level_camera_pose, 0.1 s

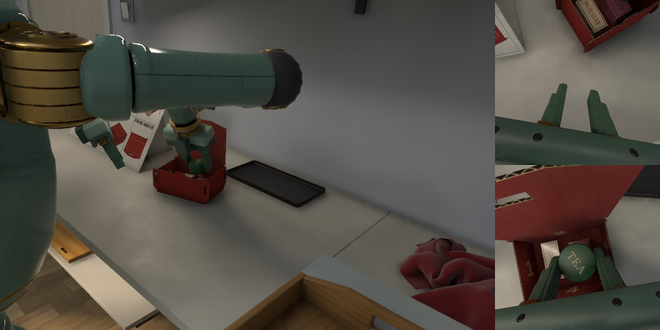R -101 398 916, 17 91 38, 91 0 -40, 45. L -291 384 885, 38 91 17, 37 1 -93, 30. Base. Camera 478, 2 39 92, 100 -6 0
R475600479517591538591500460045 L427596471538591517537501407030 B500500500

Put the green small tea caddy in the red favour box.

R475605479517591538591500460035 L427596471538591517538501407030
